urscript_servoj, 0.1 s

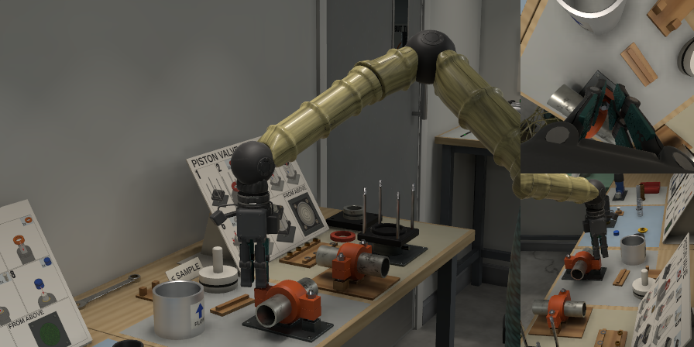R joints 133 39 45 111 117 66 45, 688 -183 95, 0 1 -100, 15 -99 -1, 16. Torso joints 505. Camera 168 1319 683, 31 -92 -23, -95 -31 -2
servoj([2.3190, 0.6736, 0.7862, 1.9437, 2.0412, 1.1559, 0.7917])
rq_move(219)
set_torso([0.505])

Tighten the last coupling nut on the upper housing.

servoj([2.3730, 0.6446, 0.7079, 1.9468, 2.0848, 1.1068, 1.2332])
rq_move(255)
